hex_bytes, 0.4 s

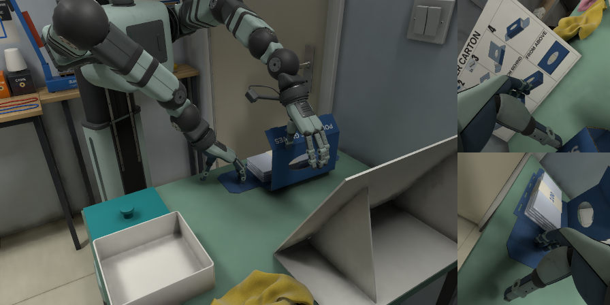R -35 498 767, -9 100 -2, 99 9 13, 81, tips 13 -11 103, 17 89 104, 4 90 105, -11 90 102. L 147 378 664, 1 100 2, -46 -1 89, 81, tips 12 10 103, 18 -89 104, 3 -89 105, -10 -90 103. Base. Camera 516, -2 48 88, 100 4 0

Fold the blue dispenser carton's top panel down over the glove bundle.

8058007FE8008008000008008008008008008008008008008008008007FBB338AE54880B81A00080680C7FF800800800800800800800800800800800800
